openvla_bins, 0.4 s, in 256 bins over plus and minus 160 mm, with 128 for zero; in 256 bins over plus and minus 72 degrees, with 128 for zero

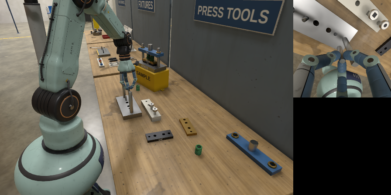R -99 -60 992, 9 93 34, 37 29 -88, 8, tips 0 -12 146, 10 5 147, -11 6 146. Base. Camera 608, -2 -87 -50

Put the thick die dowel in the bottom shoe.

127 164 148 129 132 130 0 128 128 128 128 128 128 128 128 128 128 128 128
